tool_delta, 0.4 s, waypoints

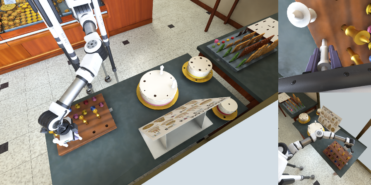R -361 722 202, 1 100 2, -35 -1 94, 23. Base. Camera 825, -3 84 54, 100 3 0

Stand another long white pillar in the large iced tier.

R500500474500500500490 B500500500
